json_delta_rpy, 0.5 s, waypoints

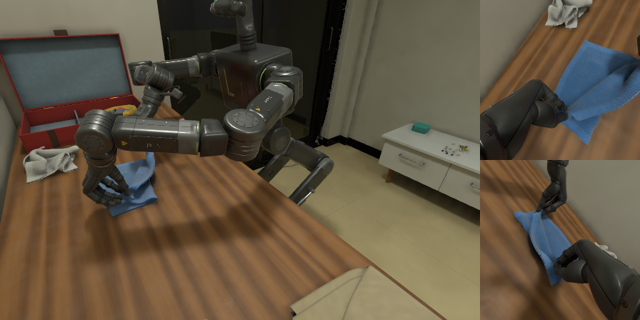R 490 40 75, -3 0 -100, 95 32 -3, 0, tips 15 46 124, 22 55 125, 4 56 126, -12 49 122, -28 51 109. L 613 210 43, -43 0 -90, -73 58 35, 2, tips 15 -34 126, 21 -50 125, 4 -52 125, -12 -47 121, -27 -49 109. Base. Camera 652 851 471, -47 -72 -51, -84 54 0

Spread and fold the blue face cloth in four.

{"right": {"position": {"x": 32.8, "y": -13.5, "z": 12.7}, "rotation": {"roll": 0.6, "pitch": 3.1, "yaw": 7.7}, "thumb": {"thumb_x": 0.5, "thumb_y": 9.4, "thumb_z": -3.5}, "index": {"index_x": -0.6, "index_y": -5.0, "index_z": -1.8}, "middle": {"middle_x": 0.6, "middle_y": -4.7, "middle_z": -2.2}, "ring": {"ring_x": 0.0, "ring_y": -0.1, "ring_z": 0.0}, "little": {"little_x": 0.1, "little_y": 0.0, "little_z": 0.0}}, "left": {"position": {"x": 0.0, "y": 0.2, "z": -0.1}, "grip": 0.00, "thumb": {"thumb_x": 1.3, "thumb_y": -21.1, "thumb_z": -7.1}, "index": {"index_x": -1.0, "index_y": 7.9, "index_z": -3.2}, "middle": {"middle_x": -0.2, "middle_y": 3.2, "middle_z": -1.3}, "ring": {"ring_x": 0.0, "ring_y": -0.8, "ring_z": 0.0}, "little": {"little_x": 0.1, "little_y": -0.7, "little_z": 0.0}}, "base": {"forward": -0.1, "left": 0.0, "turn_left": 0.0}}
